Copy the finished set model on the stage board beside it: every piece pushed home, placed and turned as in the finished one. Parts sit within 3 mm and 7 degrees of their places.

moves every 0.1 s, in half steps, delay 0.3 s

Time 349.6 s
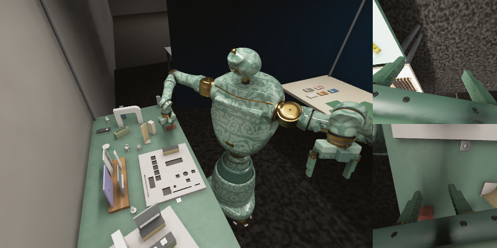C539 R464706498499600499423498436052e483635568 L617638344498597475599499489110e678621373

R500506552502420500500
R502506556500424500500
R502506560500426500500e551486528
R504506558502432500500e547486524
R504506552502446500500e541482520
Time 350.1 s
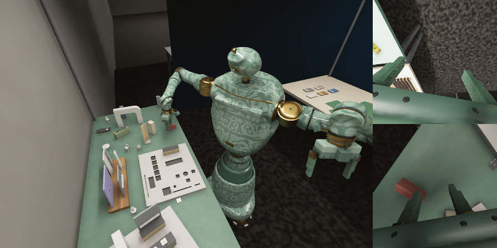C539 R464707513499600499492499400052e494632576 L617638344498597475599499489110e678621373

R504506544500460500500e535484515
R503508532500476500500e520486507
R501508520502488500500e506488502
R500506508502494500500
R500502502500498500500
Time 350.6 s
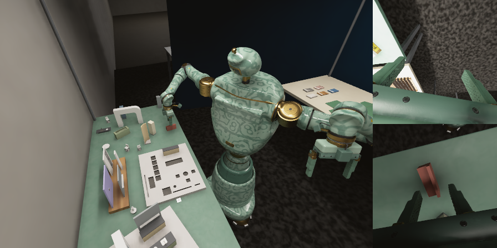C539 R465709525499600500535500406052e504628581 L617638344498597475599499489110e678621373

hold
hold
R502522500e486498493
R502544498e474494489
R502550500500502498500
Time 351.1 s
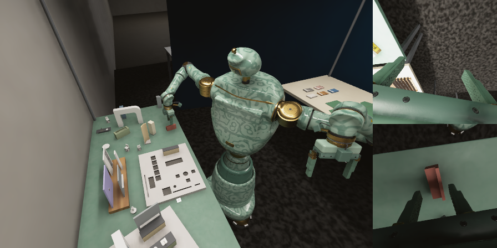C539 R465710527499600500539500408052e504628581 L617638344498597475599499489110e678621373

R500540500
R500528500
R500516500
R500508500
hold
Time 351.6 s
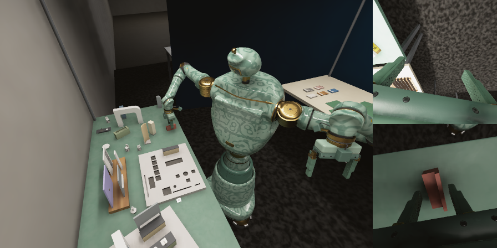C539 R465720526500600500538500407052e498628578 L617638344498597475599499489110e678621373

hold
R502498500500500500460
R502498500500500500460
R500500502500500500469
hold
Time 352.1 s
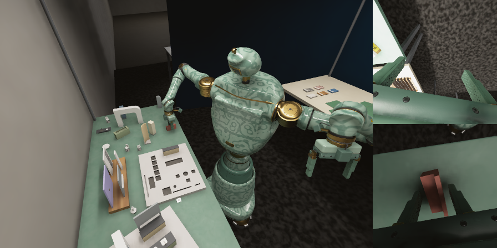C539 R465722526500600500538500407046e498628578 L617638344498597475599499489110e678621373

hold
hold
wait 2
R500484492
R497468482500504500500
R492458454500510500500
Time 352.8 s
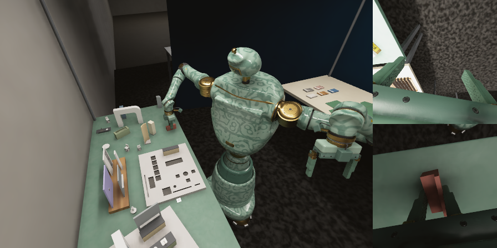C539 R465722527500600500538500407029e498628578 L617638344498597475599499489110e678621373

R487454424500516500500
R480456397500528500500e428524457
R477460381500538500500
R477462375500546500500
R477462373498552500500
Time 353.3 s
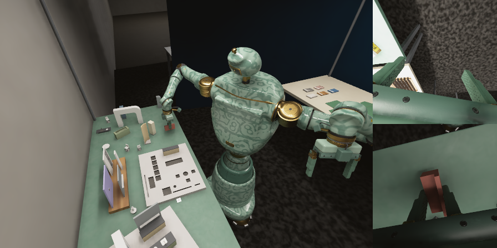C539 R463712511500600500525500403029e489630573 L617638344498597475599499489110e678621373

R477464373498556502500
R479468373500560502500
R477474371500562500500e433496382
R477480371498564500500
R477490371498564502500
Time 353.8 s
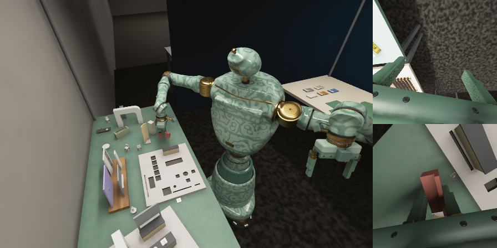C539 R456702477499600500476500403029e465633547 L617638344498597475599499489110e678621373

R477500369498566502500
R475508369498564502500
R475514369498560502500
R475520369498554502500
R477524373498546502500
